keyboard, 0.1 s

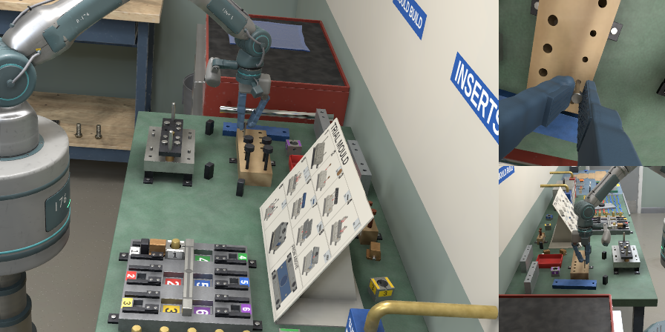R 78 889 1857, 0 100 0, -100 0 -4, 10. Base. Camera 967, 5 48 88, 99 -11 0

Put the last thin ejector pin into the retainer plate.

> r4 x10
